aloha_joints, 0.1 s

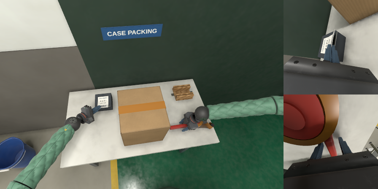R joints 93 51 -122 121 81 -45 -17, 615 -163 24, 2 33 -94, -100 7 0, 50. L joints 65 67 -87 94 -28 20 -150, 854 387 97, 59 -70 -40, -52 5 -85, 0. Torso joints 626. Camera 343 235 1014, 51 -15 -85, -24 -97 3
[1.138, 1.171, -1.514, 1.645, -0.489, 0.352, -2.615, 0.00, 1.621, 0.897, -2.130, 2.109, 1.416, -0.779, -0.295, 0.45, 0.626]

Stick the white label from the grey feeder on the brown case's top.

[1.260, 1.167, -1.616, 1.643, -0.565, 0.378, -2.460, 0.00, 1.646, 0.915, -2.115, 2.128, 1.443, -0.805, -0.305, 0.45, 0.626]
